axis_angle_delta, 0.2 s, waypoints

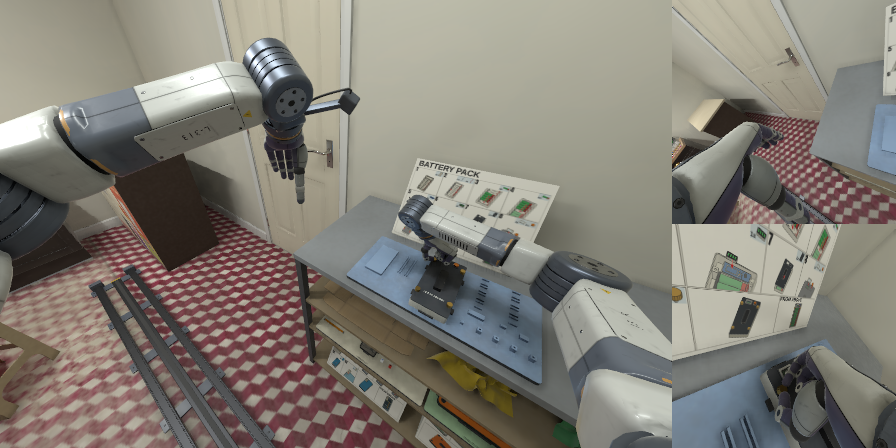R 565 -444 40, 1 0 -100, -27 -96 -1, 2, tips 15 35 106, 18 58 108, 7 45 63, -10 43 56, -22 42 51. L 589 -39 341, 0 0 -100, -100 0 0, 96, tips 15 12 123, 21 -106 124, 4 -106 125, -13 -107 122, -28 -104 102. Base. Camera 135 -20 557, 79 -18 -58, -23 -97 0

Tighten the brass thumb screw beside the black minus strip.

right position: 0.1 -0.2 0.2; rotation: -0.01 0.04 1.00 6.5; gripper: 0.3; thumb: 0.0 -0.2 0.0; index: 0.0 0.2 0.0; middle: 0.0 -0.1 0.1; ring: 0.0 0.0 0.0; little: 0.1 -0.1 0.0
left position: 0.0 0.0 0.0
base: 0.0 0.0 0.0
